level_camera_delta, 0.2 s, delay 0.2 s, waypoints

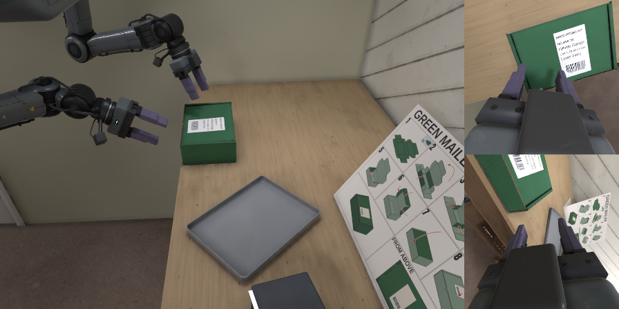R -213 496 787, 86 50 8, 50 -86 -11, 60. L -119 490 1012, 37 92 -15, -40 1 -92, 58. Base. Camera 1455, -2 59 80, 100 3 0

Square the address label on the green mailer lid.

R502492486501507509499 L510486558494480484500 B500500500
